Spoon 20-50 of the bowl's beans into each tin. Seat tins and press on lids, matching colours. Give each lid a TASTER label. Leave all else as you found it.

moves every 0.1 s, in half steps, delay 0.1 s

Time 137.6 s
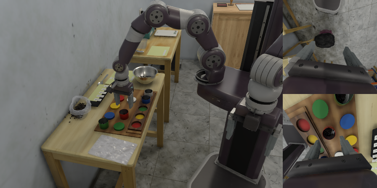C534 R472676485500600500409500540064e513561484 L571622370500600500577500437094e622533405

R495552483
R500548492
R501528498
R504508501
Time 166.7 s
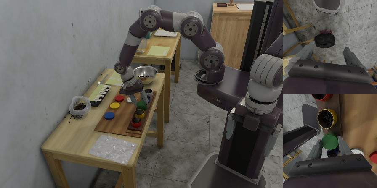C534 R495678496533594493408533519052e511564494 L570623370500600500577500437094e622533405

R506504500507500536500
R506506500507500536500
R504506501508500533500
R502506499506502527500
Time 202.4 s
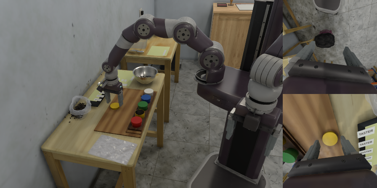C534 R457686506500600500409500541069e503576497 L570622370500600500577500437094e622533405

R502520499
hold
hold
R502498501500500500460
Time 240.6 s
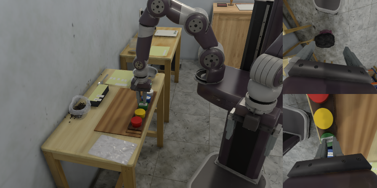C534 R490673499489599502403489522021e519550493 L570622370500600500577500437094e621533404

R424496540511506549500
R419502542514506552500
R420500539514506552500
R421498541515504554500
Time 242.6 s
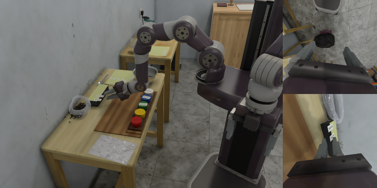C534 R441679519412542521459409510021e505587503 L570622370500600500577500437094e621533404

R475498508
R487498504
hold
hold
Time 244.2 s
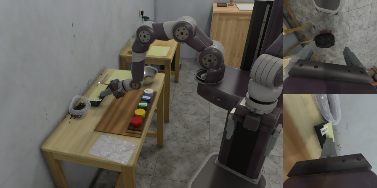C534 R439674519412543520458410510000e506581503 L570623370500600500577500437094e621533404

R564470457500494494500
R579484444499492490500e513460481 Le500502500
R584492439498490488500
R583496437498488488500
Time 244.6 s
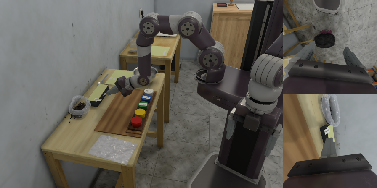C534 R452669510414548516452413508000e510571499 L571622370500600500577500437094e621533404

R586496438498488488500
R586494438499488490500
R586494438497490490500
R585496436496490489500
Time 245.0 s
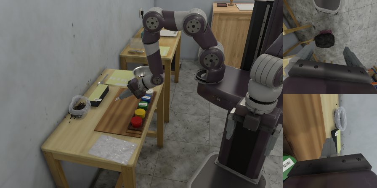C534 R470668497417556508445417504000e513567493 L571622370500600500577500437094e621533404

R585494436498488488500
R584496439498488488500
R575502452498492492500
R561506467498494494500
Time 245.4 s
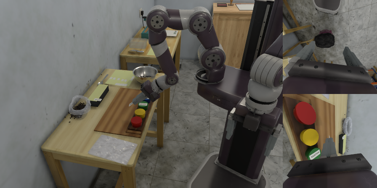C534 R488667484422563501437422501000e516565484 L571622370500600500577500437094e621533404

R536506483
hold
R504500499
hold
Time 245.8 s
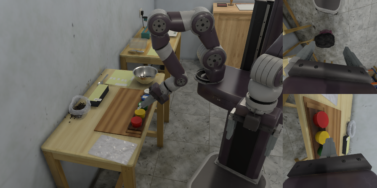C534 R495669480423564500436423500000e516567481 L570622370500600500577500437094e621533404

hold
hold
R494506500
R485512498
R487516498
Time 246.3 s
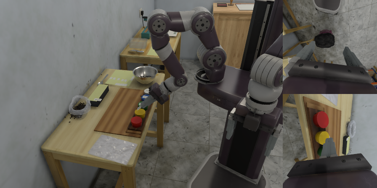C534 R494670480423564500436423500000e515568481 L571622370500600500577500437094e621533404

R493516498501498498500
R498510501500498485500
R498502501499500471510
R500498500500500465509
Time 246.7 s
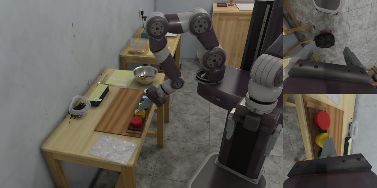C534 R491673480431572499428431500010e515564481 L570622370500600500577500437094e621533404

R504498499501500462500
R502498501501500462504
R502500501499500463508
R502502499499500463500
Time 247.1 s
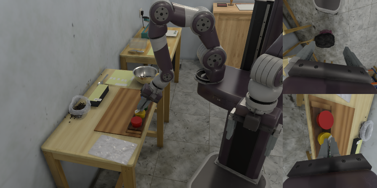C534 R491673480450587499413450499016e519552481 L571623370500600500577500437094e621533404

R502502499501500462506
R504502501501500462500
R508504500499500463500
R509504501500500465500
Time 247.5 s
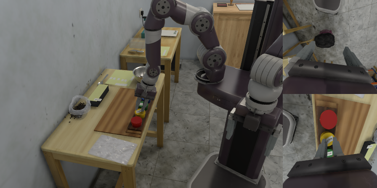C534 R492674480480598499402480499022e518549481 L570622370500600500577500437094e621533404

R509504501500500466500
R508504500499500471500
R506502498501500475500
R506502500501500483500
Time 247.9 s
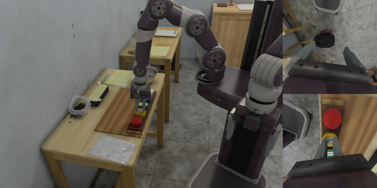C534 R493675480500600500400500499022e514551481 L570623370500600500577500437094e621533404

R508504500
R509508501
R509508501
R506506500
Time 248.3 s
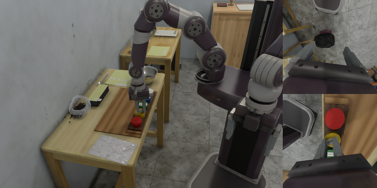C534 R494677480506600500400506499022e512553481 L570622370500600500577500437094e621533404

R506506498
R508506500
R513504500500500500509
R516504499
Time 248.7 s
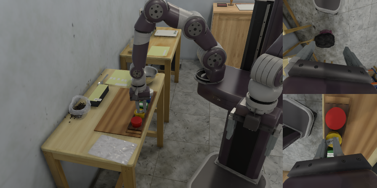C534 R494677480505600500400505499023e513553481 L571623370500600500577500437094e621533404

R516504499499500498516
hold
R506502500
R504494501499500504500
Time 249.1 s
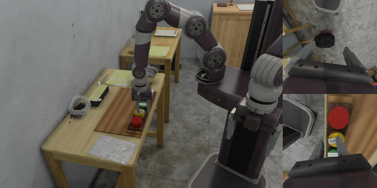C534 R496677480505600500400505500040e513553481 L571623370500600500577500437094e621533404

R500488500499500509480
R485490500500500508500
R473498500
R479510500
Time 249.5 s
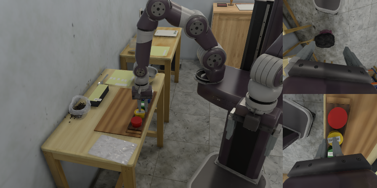C534 R494676480500600500400500499020e514552481 L571622370500600500577500437094e621533404

R492516500
R500510500
hold
hold
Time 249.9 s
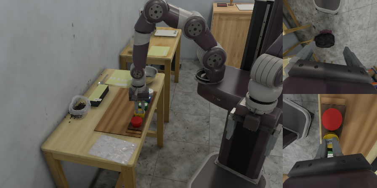C534 R492678480500600500400500500020e512554481 L571622370500600500577500437094e621533404

hold
R502492499
R499480502499500502500
R480470517500504515500
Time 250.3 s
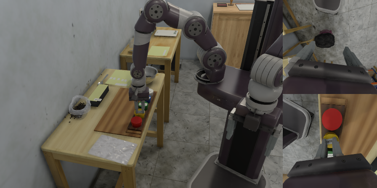C534 R492677480500600500400500499020e514552481 L570623370500600500577500437094e621533404

R459472531501510529500
R440484542502514541500
R428496551503514549500e506516527
R423500557506514553500e499528530
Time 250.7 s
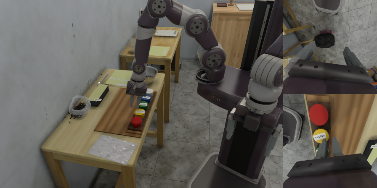C534 R481673487476597502403476507020e516551486 L571622370500600500577500437094e621533404

R423498557506514555500e490536528
R423496557508512554500
R425498556510512553500
R425498554510512553500
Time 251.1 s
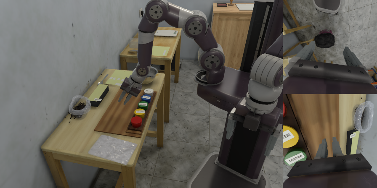C534 R462673501438578511424437514020e512560492 L571622370500600500577500437094e622533405

R427500549513510555500
R433510535513506555500
R446518521511502551500
R469512509508502533500
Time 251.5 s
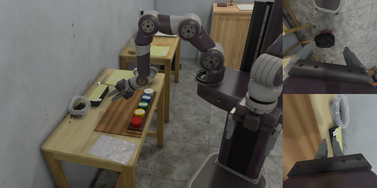C534 R448675509416551519450414512020e505579496 L570622370500600500577500437094e622533405

R492502502
hold
hold
hold
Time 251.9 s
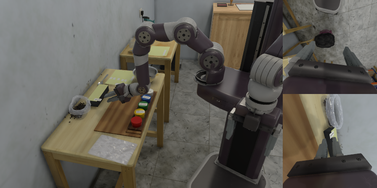C534 R446676509412542521459409510020e504583496 L571622370500600500577500437094e622533405

hold
R486506502
R473514506
R467514508
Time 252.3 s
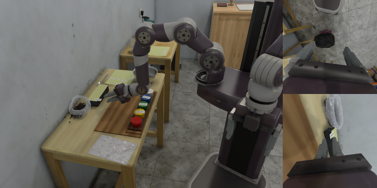C534 R442678510412542521459409510020e503585496 L571622370500600500577500437094e622533405

R467508508
R469502507
R475498506
R487496504
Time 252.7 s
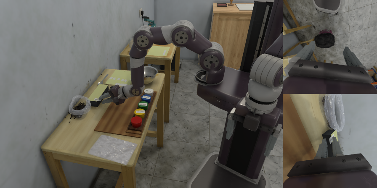C534 R436680511412542521459409510020e501587497 L570622370500600500577500437094e622533405

R496496501
hold
hold
R502496501500500500480
hold
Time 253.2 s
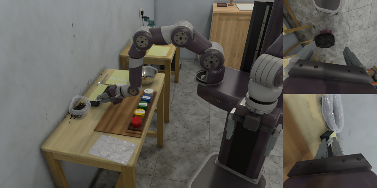C534 R434680512412543521459409510020e501587497 L570622370500600500577500437094e622533405

R502498499
R500496500
hold
hold
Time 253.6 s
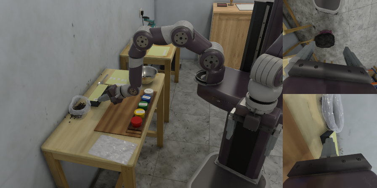C534 R434680512412543521459410510000e501587497 L570622370500600500577500437094e622533405

R502492499
R502484499
R504478501
R510472497
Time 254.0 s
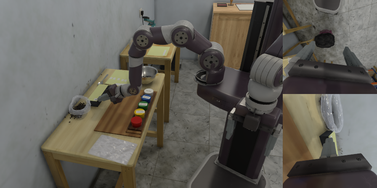C534 R435678512412543521458410510000e502585497 L570622370500600500577500437094e622533405

R524462484499496498500
R543458468501492496500
R562472450500486494500
R574486433499482490500
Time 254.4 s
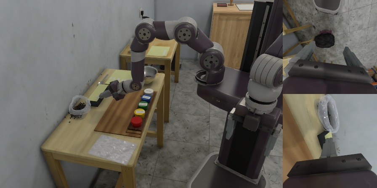C534 R441670507412545517456411508000e506575494 L570622370500600500577500437094e622533405

R580494427498482488500
R582494427498482488500
R582494427499480490500
R582494427501480489500
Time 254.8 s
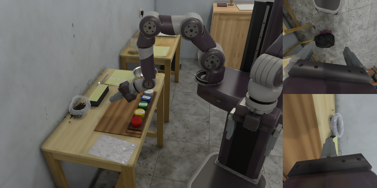C534 R458669491415552506448415502000e510569488 L570623370500600500577500437094e621533405

R583496429500480487500
R585496428498480488500
R582494427498480488500
R583496429498482488500
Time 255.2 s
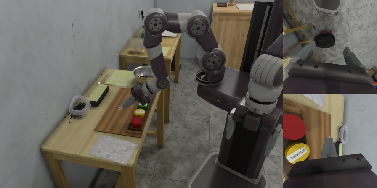C534 R476668476420559494441420494000e514564479 L570622370500600500577500437094e621533405

R575502446500484492500
R562506464500488494500
R536504481
R512502492
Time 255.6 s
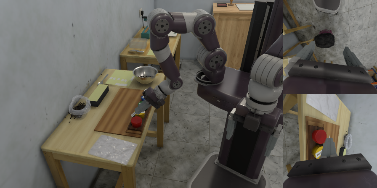C534 R491668465425564486437423488000e516565471 L571622370500600500577500437094e621533405

R504500499
hold
hold
hold
R493506498
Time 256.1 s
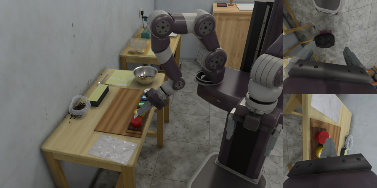C534 R491668465425564486437423488000e516565471 L571622370500600500577500437094e621533405

R484514496
R486516496
R493516498499500498500
R498510499502500485500
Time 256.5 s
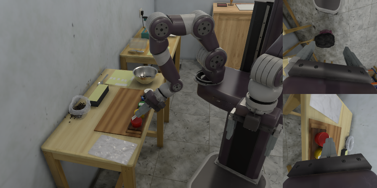C534 R488672464425564486437423488000e514568470 L570623370500600500577500437094e622533405

R498502501506500471510
R500498500508498464509
R502498501507498462511
R502500501505500463500
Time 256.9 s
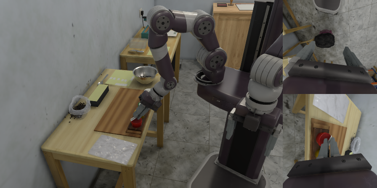C534 R487673464443581489420442484013e518557471 L571623370500600500577500437094e621533405

R502500499506500465504
R502500499508500464500
R504502501507500462506
R504504501507500462500
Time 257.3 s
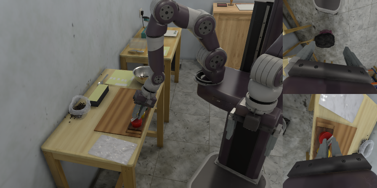C534 R487674464464593493409463482023e519551471 L570623370500600500577500437094e621533405

R507504502508500464500e482498497
R507504502507500467500
R509504501505500467500
R509504501505500469500
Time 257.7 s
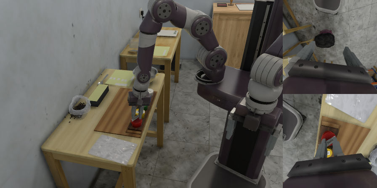C534 R488675465489599498402489481023e516552471 L570623370500600500577500437094e621532404

R506502500504500474500
R509502501504500484500
R509504501
R507506502
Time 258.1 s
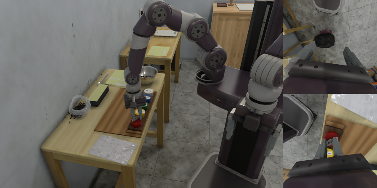C534 R489676465506600501402506481023e513554470 L570623370500600500577500437094e621532404

R507508502
R506508500
R506506500
R511506501
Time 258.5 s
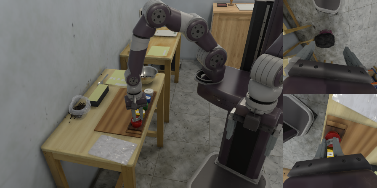C534 R490677465505600501402505481023e512555470 L571622370500600500577500437094e621532404

R513506502500500500509
R518504503
R515504502499500498510
R511502503
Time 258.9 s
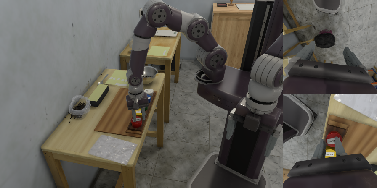C534 R492678465504600501402504481040e513554470 L571623370500600500577500437094e621532404

R504500501
R504492501499500504500
R500486500499500509480
R485488498498500507500
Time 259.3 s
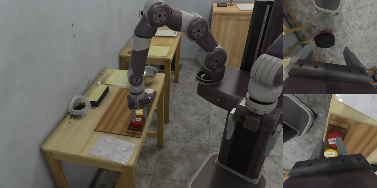C534 R492676465501600500402501481038e514553470 L570623370500600500577500437094e621532404

R474498496
R480510496
R493516498
R500510500
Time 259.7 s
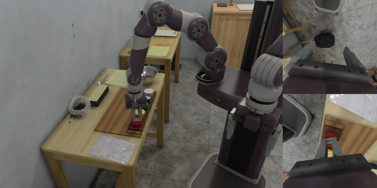C534 R488678464501600500402500481020e512555470 L570623370500600500577500437094e621532404

hold
hold
hold
R502490499
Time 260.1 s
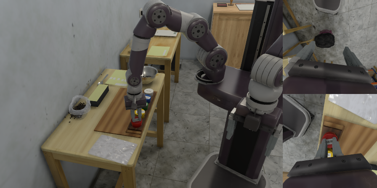C534 R488678464500600500402500481020e512555470 L571623370500600500577500437094e621532404

R502470501
R504442507500504500500
R509424514500512500540
R512420526500522500540
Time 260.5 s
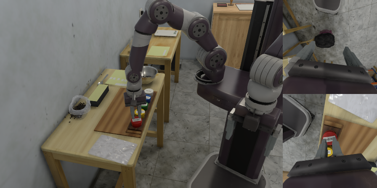C534 R488670465500600500401500483021e519547472 L570623370500600500577500437094e621532404

R513420536500530500536
R513424542502534499500
R513428542502534499500
R515430541499534498500
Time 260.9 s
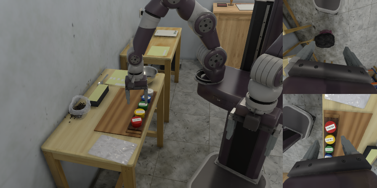C534 R490653473499600500400500506071e531537478 L570622370500600500577500437094e621532404

R514436538499532498500
R510458524502520499500
R505484509502508499500
hold
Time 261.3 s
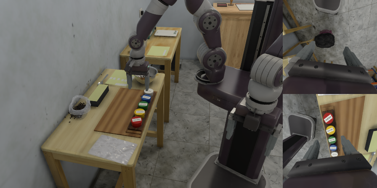C534 R492642479500600500403500524071e538532480 L571622370500600500577500437094e621532404

hold
R502498501
hold
hold
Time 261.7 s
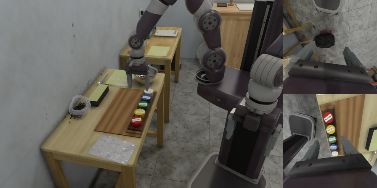C534 R492642480500600500403500524071e538532480 L570622370500600500577500437094e621532404

hold
hold
hold
hold
